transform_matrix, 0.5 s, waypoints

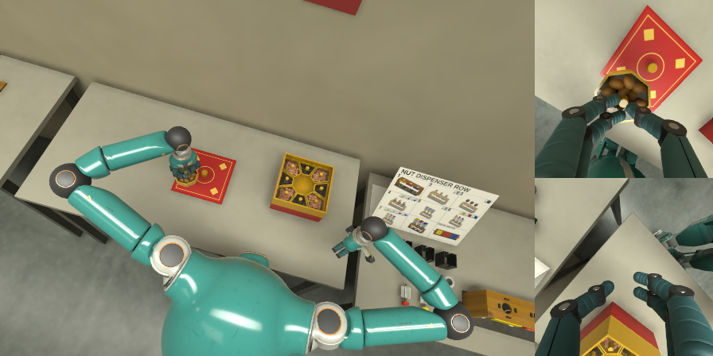R 345 -264 155, -1 0 -100, -82 58 1, 26, tips 0 -22 146, 12 21 147, -12 21 147. L 363 359 172, 1 1 -100, 67 -74 0, 3, tips 0 11 145, 12 -13 147, -12 -4 145. Base. Camera -43 37 1208, 44 4 -89, 37 -92 14
right matrix: -0.579 -0.815 -0.011 0.345 -0.815 0.579 0.001 -0.264 0.006 0.009 -1.000 0.155; gripper: 0.026; thumb: 0.000 -0.022 0.146; index: 0.012 0.021 0.147; middle: -0.012 0.021 0.147
left matrix: 0.741 0.672 0.013 0.363 0.672 -0.741 0.007 0.359 0.014 0.003 -1.000 0.172; gripper: 0.003; thumb: 0.000 0.011 0.145; index: 0.012 -0.013 0.147; middle: -0.012 -0.004 0.145
base: 0.000 0.000 0.000

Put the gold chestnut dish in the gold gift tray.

right matrix: -0.579 -0.815 -0.011 0.346 -0.815 0.579 0.002 -0.265 0.005 0.010 -1.000 0.154; middle: -0.012 0.020 0.146
left matrix: 0.745 0.667 0.001 0.404 0.667 -0.745 0.016 0.257 0.011 -0.011 -1.000 0.172; gripper: 0.000; thumb: 0.000 0.007 0.143; index: 0.012 -0.004 0.144; middle: -0.012 -0.003 0.145
